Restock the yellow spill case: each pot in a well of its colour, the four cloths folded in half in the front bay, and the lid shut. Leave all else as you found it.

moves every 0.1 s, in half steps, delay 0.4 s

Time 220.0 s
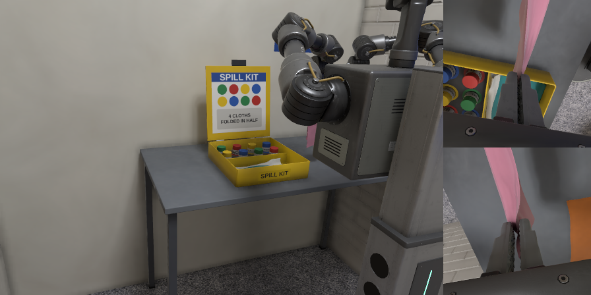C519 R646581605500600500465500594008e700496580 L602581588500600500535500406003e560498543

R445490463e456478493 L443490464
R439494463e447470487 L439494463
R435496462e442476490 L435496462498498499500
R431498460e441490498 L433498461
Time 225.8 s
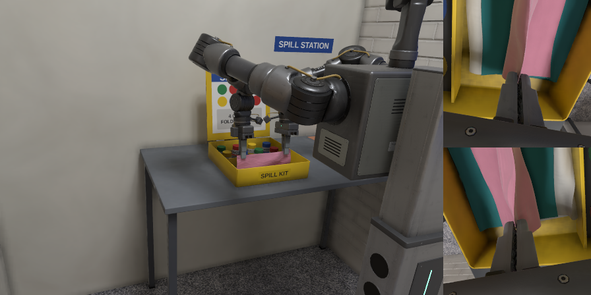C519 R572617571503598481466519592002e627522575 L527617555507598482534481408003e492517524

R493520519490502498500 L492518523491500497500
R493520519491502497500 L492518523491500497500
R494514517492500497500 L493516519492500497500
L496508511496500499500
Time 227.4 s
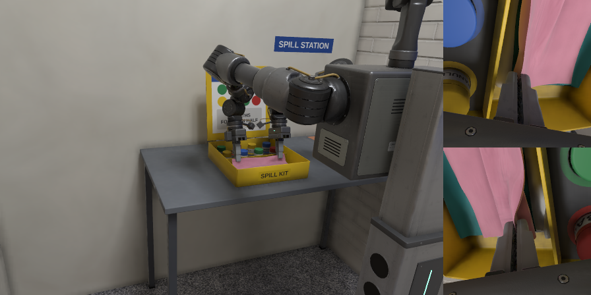C519 R569624580505594467467533589002e617534569 L524624566511595470533468411003e503526535

R498452506515500501500 L499452502513500505500
R498450506516500504500 L499450502515500505500
R500448506518500504500 L499446502516500508500
R500448506516500504500 L499446502514500507500
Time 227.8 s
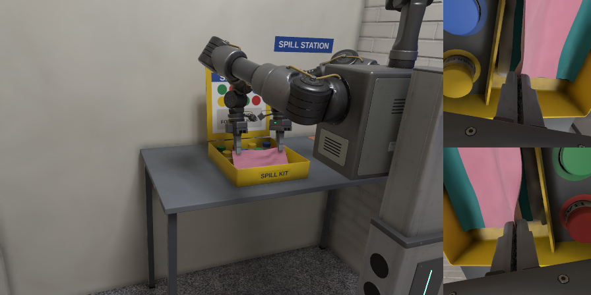C519 R569615581504597476466524591002e620526571 L523615566508597478534477409003e499519530

R501448504516500504500 L499448502515500505500
R499450504516500504500 L499450502515500505500
R499458504512500502500e507456488 L500458500511500504500
R499468504508500501500e502468488 L500468500508500503500
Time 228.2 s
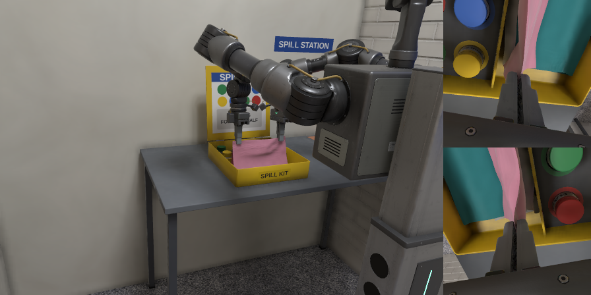C519 R568605583502599488466512593002e624516571 L523604567504599489535489407003e496510524

R499482502506500500500
L500496500502500501500
hold
hold
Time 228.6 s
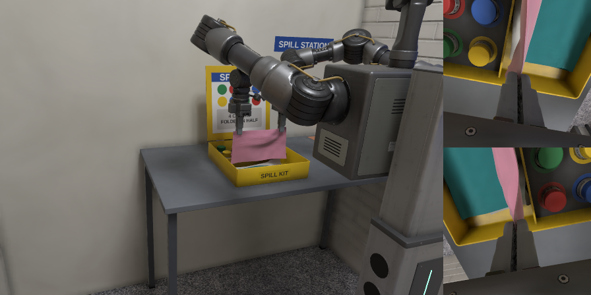C519 R568595584500600498466502594002e626507570 L523595567501600498535498406003e493504519

L500498500
hold
hold
hold
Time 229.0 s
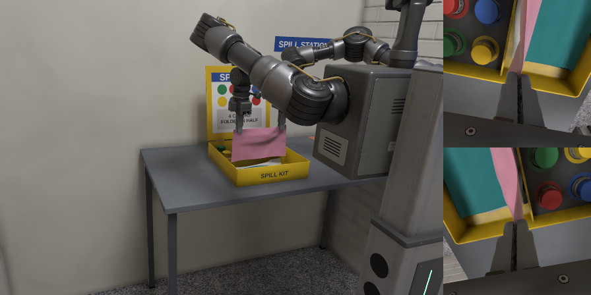C519 R568594584500600500466500594002e627505569 L523594567500600500535500406003e493502518

hold
hold
hold
hold
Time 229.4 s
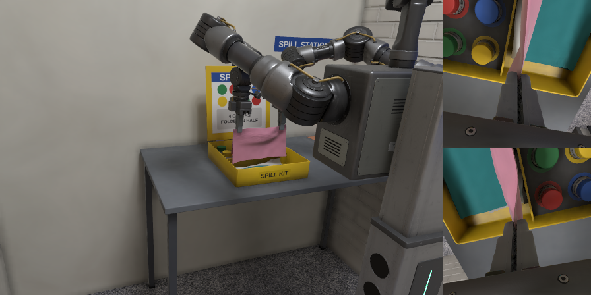C519 R568594584500600500466500594002e627505569 L523594567500600500535500406003e493502518

hold
hold
hold
hold
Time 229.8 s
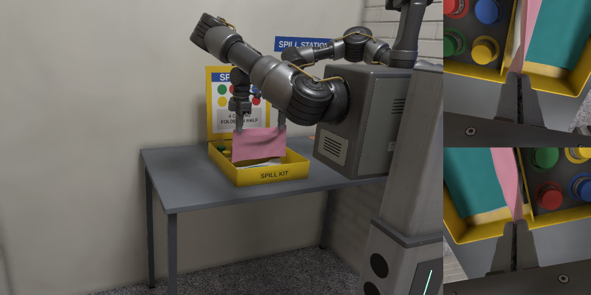C519 R568594584500600500466500594002e627505569 L523594567500600500535500406003e493502518

hold
hold
R497506509 L497506508
R494512517 L493510514
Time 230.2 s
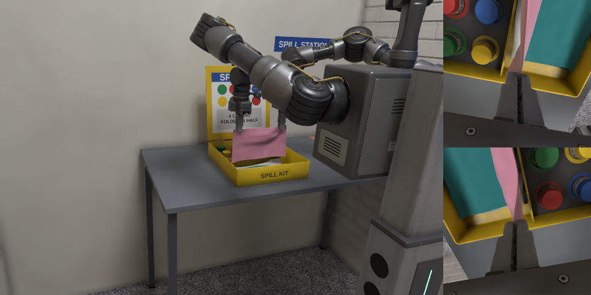C519 R568594584500600500466500594002e627505569 L523594567500600500535500406003e493502518

R491520520 L491516518501500503500
R493524519502498501500 L493520514
R499526502504498501500 L501526498504500501500
R506528483506500502500 L507528481506500502500
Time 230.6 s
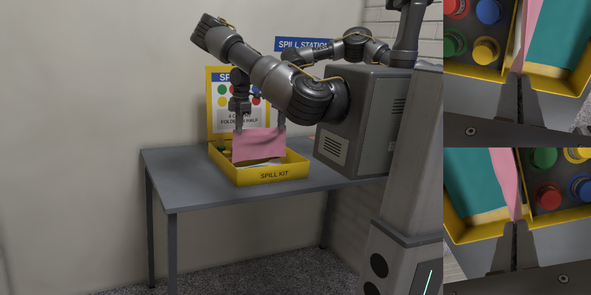C519 R568594585500600500466500594002e626506569 L523594568500600500535500406003e493502518

R510532472507500505500 L513530471508500503500e483510488
R510532472507500505500 L513530471506500502500e486510491
R512532472506500502500 L513530471506500502500e486512491
R512532472504500501500 L512530472506500502500
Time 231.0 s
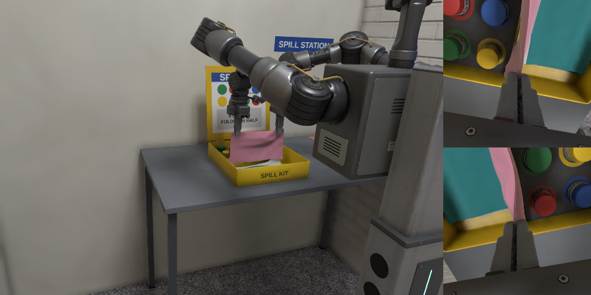C519 R567600587500600501465499594002e624510569 L522599569499600501535501406003e493505520

R512530472506500502500 L511530470506500502500
R513528471506500502500 L512530468506500502500
R512528468506500502500 L513530469506500502500
R511528470506500502500 L513528469506500502500
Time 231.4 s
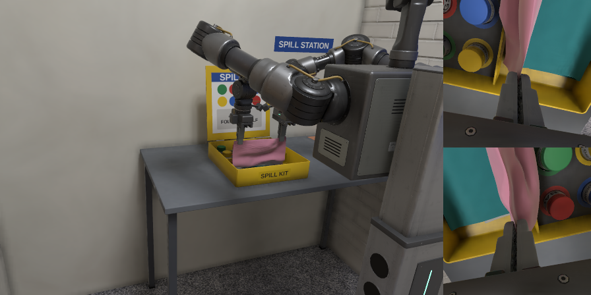C519 R569607581498600506465494593002e627512572 L524605563497600506535507407003e491508518

R510526472506500502500 L512528468506500502500
R513526471506500502500 L512528468508500503500
R513526469506500502500 L511528470506500502500
R513528469508500503500 L512530468506500502500
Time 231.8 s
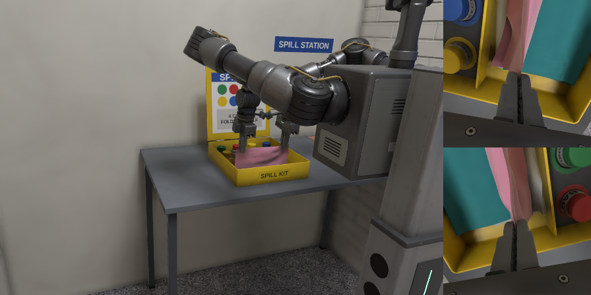C519 R571613575496599510465489593002e628515574 L527612557496599510535511407003e488512517

R513528471508500503500e486510493 L513530469506500502500
R512526472506500502500 L513528469506500502500
R510522474504500501500 L511524474506500502500
R508520477504500501500 L508520477506500502500e498534506
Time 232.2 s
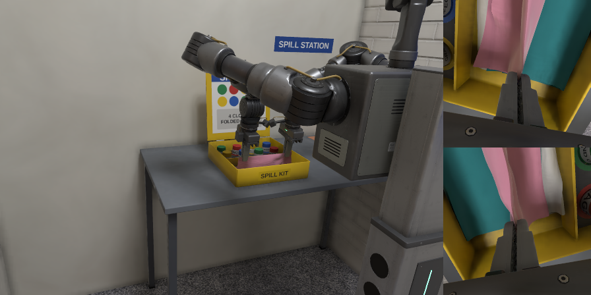C519 R574618569494599514465485593002e628518574 L529618550495599514535515408003e487516517

R505510487 L505510487e494528500
R501504496
L500500500
hold
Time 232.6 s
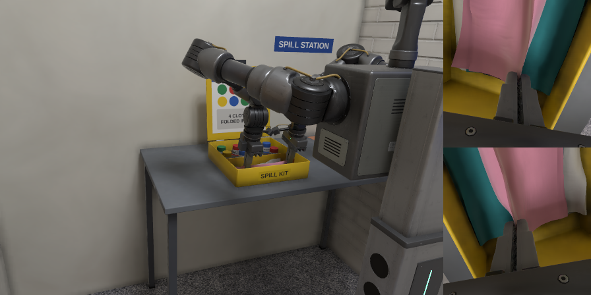C519 R576624563493598518466481592002e625520573 L531624544493598519535520408003e487521519

R502498501500500500510 L502500501500500500510
hold
L500500500
hold
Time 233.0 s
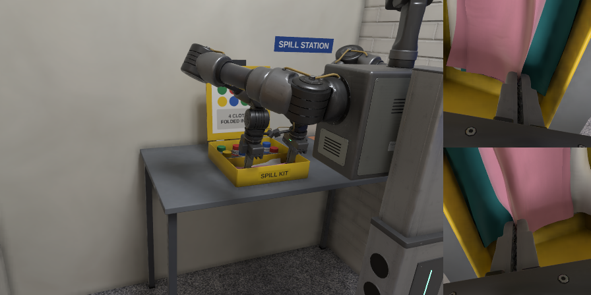C519 R576625562493598519466480592002e624521573 L532624543493598520535521409003e486524519

R501500498
R503498492 L502498494
R507496486 L503498491
R509492480 L506496489
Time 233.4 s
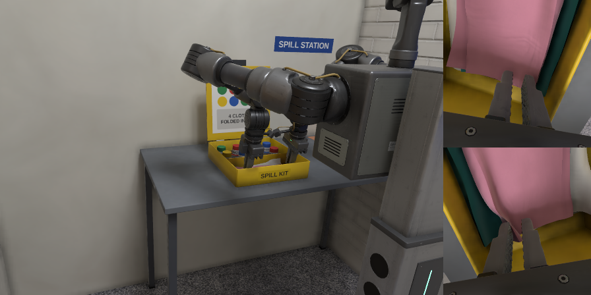C519 R576625562493598519466480592012e625521573 L532624543493598520535521409013e486524519

R509488480 L506490489498502499500
R508480484498500499500 L506480489496502499500
R505470487494500498500 L503470491494500498500
R503462491492500497500 L503462492492500497500
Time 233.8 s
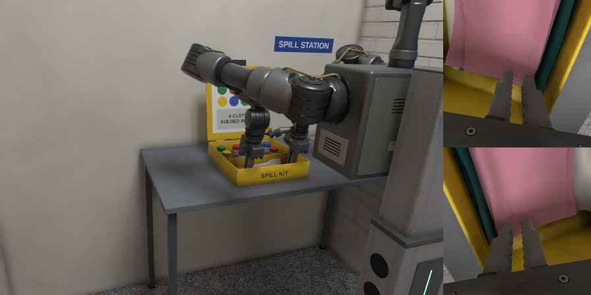C519 R577624560493598519466480592012e624521573 L532624542493598520535521409013e486524519

R504460495491500497500 L502458494491500497500
R502456501489500496500 L500454500489500496500
R499452504487500495500 L498452506487500495500
R497450509485500495500e519466500 L497452509485500495500
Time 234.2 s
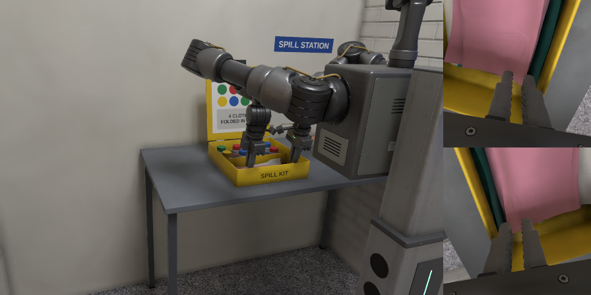C519 R578619557494598517466482592012e625518573 L533620540494598517534518408013e486521518

R497452509485500495500 L497452509485500495500
R497460509488500493500 L497460509487500495500
R498472506491500497500 L497470508491500497500e506474494
R499484504
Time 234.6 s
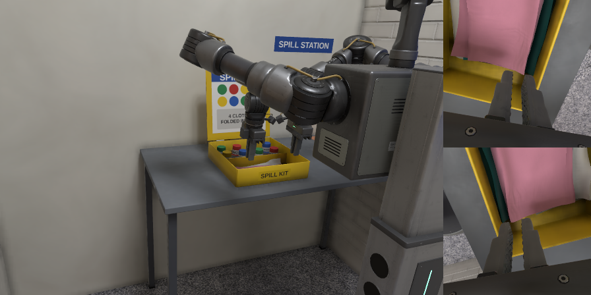C519 R578610557496600508465491593012e629512574 L533610540497600508534509407013e485513515

R499494502 L500494500
hold
L500500500
R502500501
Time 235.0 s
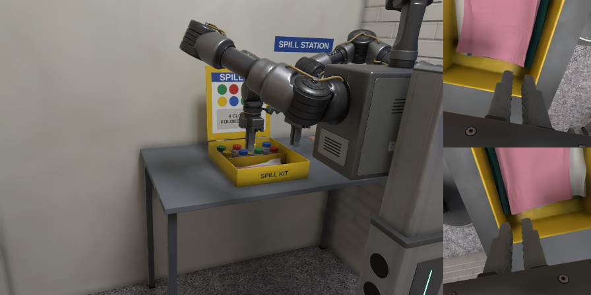C519 R578602559499600500465500594012e632507574 L532602542500600500535500406013e486507512

R512502509
R523502519501500498500
R537500533
R550500544
R563500555
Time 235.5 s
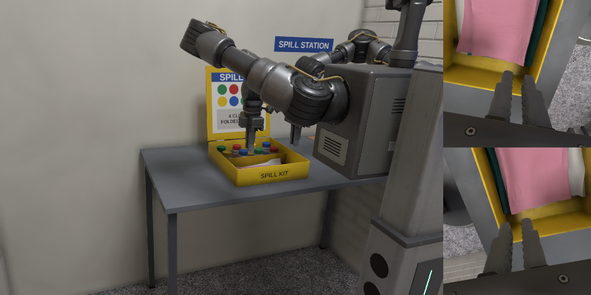C519 R578602559499600500465500594012e633507574 L532602542500600500535500406013e486506512

R574502565
R578506573e580498531
R573510575e574500525
R568512578e569502521
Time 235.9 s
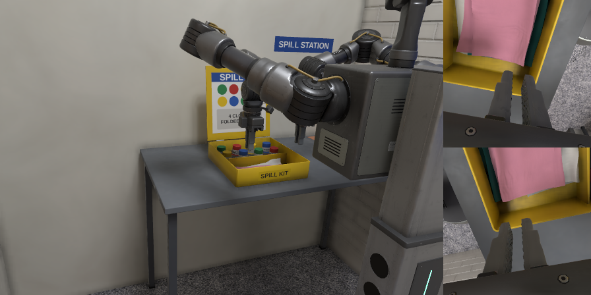C519 R585602565500600500465500594012e639507578 L532602542500600500535500406013e486506512

R564516583
R563520584
R565520585
R565520585
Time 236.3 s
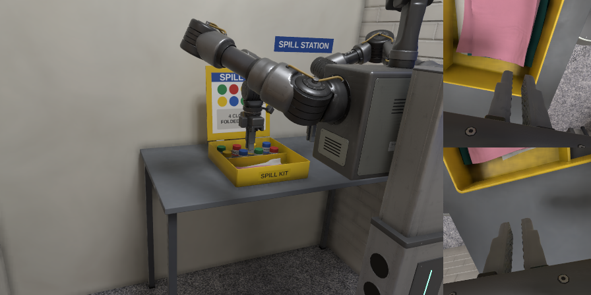C519 R601603579500600500465500594012e656506584 L532602542500600500535500406013e486507512

R563518584
R563520584e538512507
R561518584e535522508
R561518584e533532510
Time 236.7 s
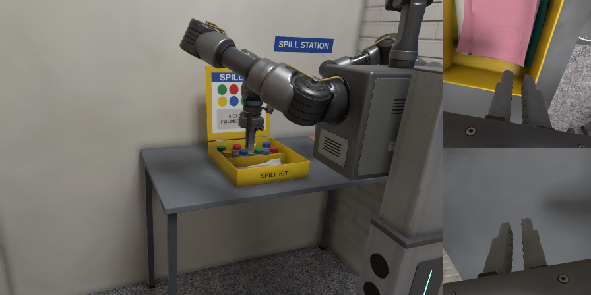C519 R614607596500600500465500594012e669509587 L532602542500600500535500406013e486507512

R564520583e526534510
R563520584e520538509
R562518582e512540509
R560522581e504544508 L500500500
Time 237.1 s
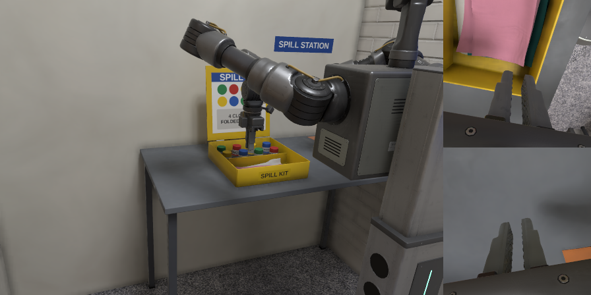C519 R628611614500600500465500594012e677513589 L532602542500600500535500406013e486506512

R558526576e489542507
R546536561e481548506
R536544547e483556507
R524554532
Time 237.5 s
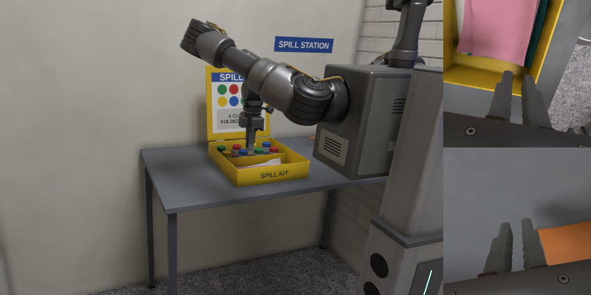C519 R641615631500600500465500594012e682521591 L532602542500600500535500406013e486507512

R519558524
R512548515
R507534509
R504518506e492524499
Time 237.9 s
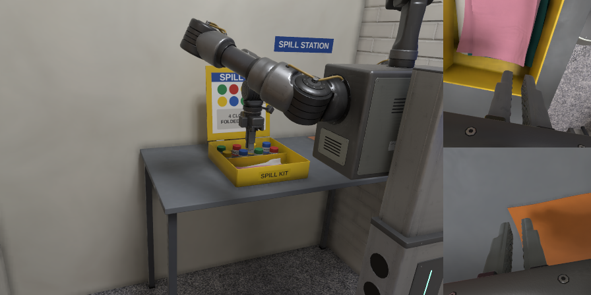C519 R652622644500600500465500594012e679532593 L532602542500600500535500406013e486506512

hold
hold
hold
R501504498
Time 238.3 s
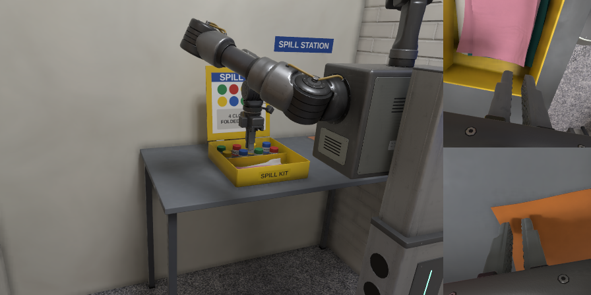C519 R655633648500600500465500594012e675541593 L532602542500600500535500406013e486506512

R501510498
R501512498
R500510500
R500506500
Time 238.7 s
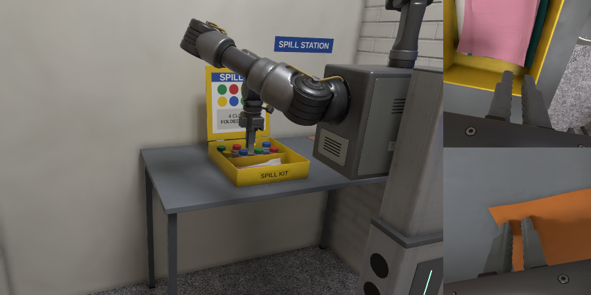C519 R655633648500600500465500594012e674542593 L532602542500600500535500406013e486506512

hold
hold
R497504497
R495506492
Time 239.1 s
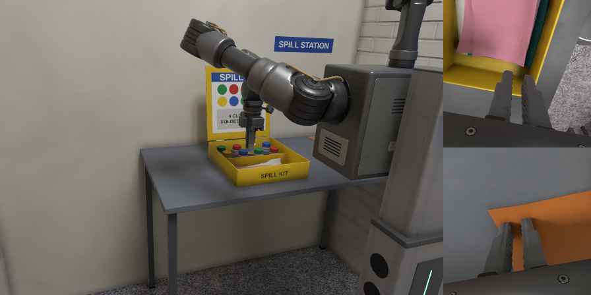C519 R655635648500600500465500594013e674544593 L532602542500600500535500406013e486506512

R491506484
R486506474
R480506461
R475506453
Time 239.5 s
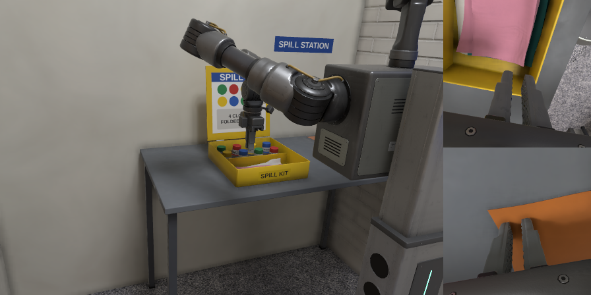C519 R655635648500600500465500594012e674544593 L532602542500600500535500406013e486506512

R471506445
R470506442
R470506442
R470506442
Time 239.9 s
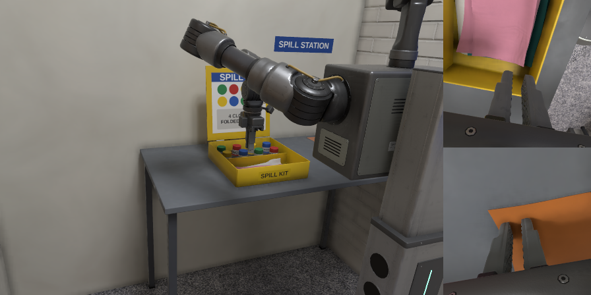C519 R652635643501600501465499594012e679542593 L532602542500600500535500406013e486506512

R470506442
R470506442
R472506441
R471506440
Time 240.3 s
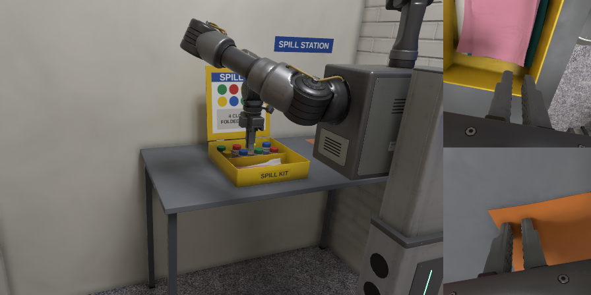C519 R646635632501600501465499594012e685540593 L532602542500600500535500406013e486506512

R470506442
R470506442
R472506441
R471506440
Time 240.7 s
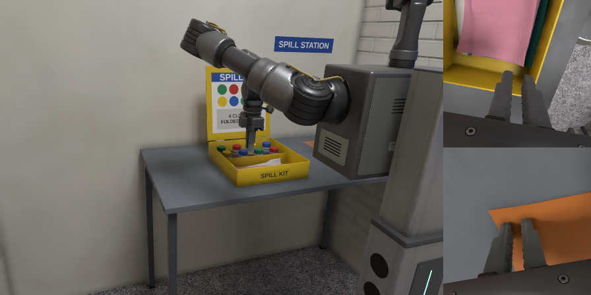C519 R641635622500600501465499594012e687540593 L532602542500600500535500406013e486506512

R472506441
R473506439
R473506439e483502500
R473506439
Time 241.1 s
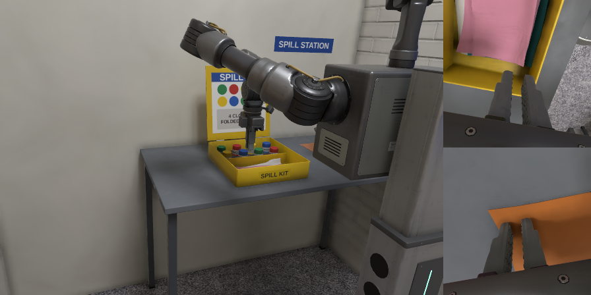C519 R635635611500600501465499594012e687541593 L532602542500600500535500406013e486506512

R473506439
R475506440
R475506440
R473506439e468500499
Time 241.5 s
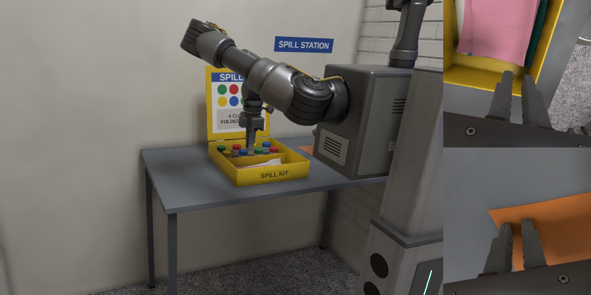C519 R629635600500600501465499594012e684542593 L532602542500600500535500406013e486506512

R473506439e460484498
R473506439
R473506439
R475506440
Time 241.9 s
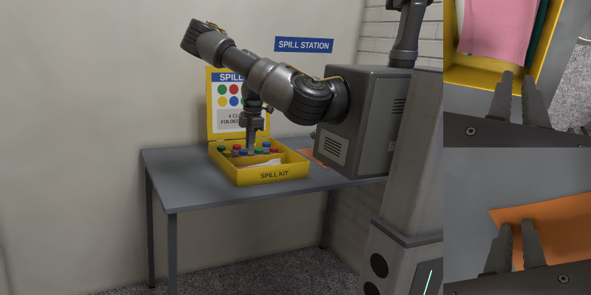C519 R624635588500600501465499594012e680542593 L532602542500600500535500406013e486506512

R475506440
R476506438
R474506437e450500491
R474506442e446484491
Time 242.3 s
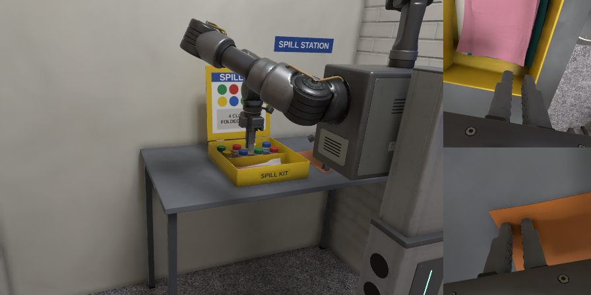C519 R619635577500600501465499594012e672540592 L532602542500600500535500406013e486506512

R480506450e453488489
R485506460
R489506477
hold
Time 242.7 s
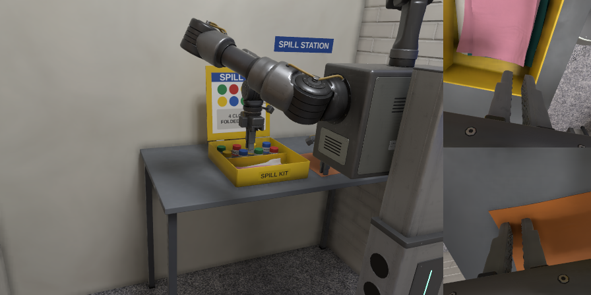C519 R614635566500600501465499594012e663541591 L532602542500600500535500406013e486506512

R498506493
hold
R498504493497500501540 L502500501500500500540
R498494493497500501540 L511502506500500500540
